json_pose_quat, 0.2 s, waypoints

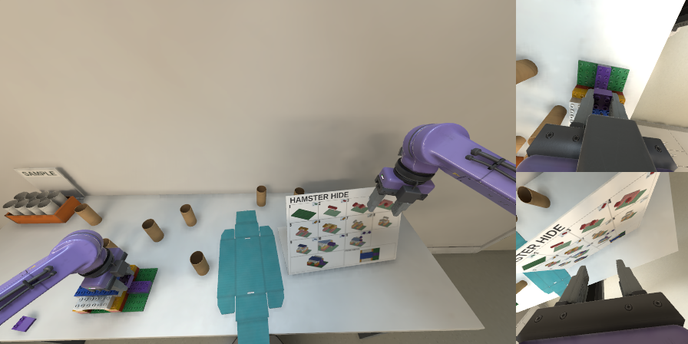R 421 -357 308, 0 0 -100, -26 -97 0, 51. L 326 403 96, 0 0 -100, -100 -1 0, 30. Base. Camera 133 -3 716, 74 -2 -68, -3 -100 0
{"right": {"position": [0.421, -0.357, 0.308], "rotation": [0.001, 0.992, -0.130, 0.000], "gripper": 0.051}, "left": {"position": [0.326, 0.403, 0.096], "rotation": [0.001, 0.709, -0.705, 0.001], "gripper": 0.030}, "base": [0.000, 0.000, 0.000]}

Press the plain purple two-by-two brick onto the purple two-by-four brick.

{"right": {"rotation": [0.002, 0.991, -0.132, 0.000], "gripper": 0.052}, "left": {"position": [0.327, 0.405, 0.053], "rotation": [-0.001, 0.706, -0.708, 0.003], "gripper": 0.020}}
